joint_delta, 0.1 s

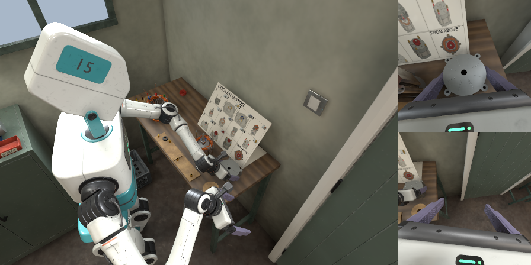R joints 34 57 -19 131 -128 95 41, 490 -297 1021, 61 3 -79, 4 -100 0, 128. L joints 69 3 -101 71 -148 79 103, 599 28 802, 61 22 -76, 34 -94 0, 114. Torso joints 383. Camera 243 -632 1891, 19 65 -73, 96 -28 0

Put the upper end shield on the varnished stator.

L500501500501500500500490
